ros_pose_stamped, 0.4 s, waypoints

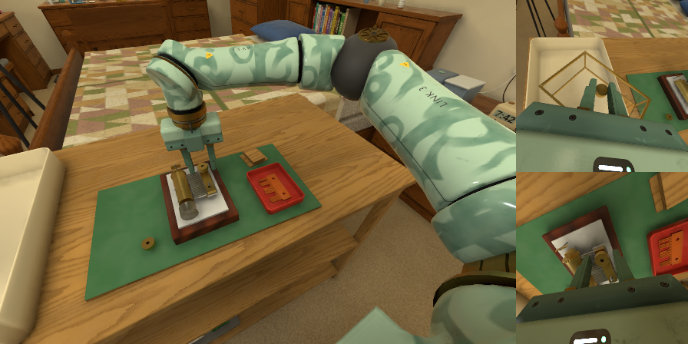R 577 -114 887, -1 0 -100, -26 -97 0, 38. L 608 324 993, 74 -36 -57, -44 -90 0, 21. Base. Head -31 45. Camera 205 -42 1224, 60 -37 -71, -52 -86 0
right_pose: {position: {x: 0.5775, y: -0.1142, z: 0.8871}, orientation: {x: 0.992, y: -0.129, z: -0.004, w: 0.002}}
right_gripper: {position: 0.0383}
left_pose: {position: {x: 0.6081, y: 0.3244, z: 0.9935}, orientation: {x: 0.863, y: -0.202, z: 0.451, w: 0.105}}
left_gripper: {position: 0.0209}
base: {forward: 0.0000, left: 0.0000, turn_left: 0.000}
head: {pan: -0.543, tilt: 0.787}

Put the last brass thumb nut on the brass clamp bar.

right_pose: {position: {x: 0.5668, y: -0.0953, z: 0.9177}, orientation: {x: 0.998, y: 0.069, z: -0.002, w: -0.002}}
right_gripper: {position: 0.0431}
left_pose: {position: {x: 0.6078, y: 0.3245, z: 0.9942}, orientation: {x: 0.863, y: -0.202, z: 0.451, w: 0.105}}
left_gripper: {position: 0.0001}
base: {forward: 0.0001, left: -0.0001, turn_left: 0.000}
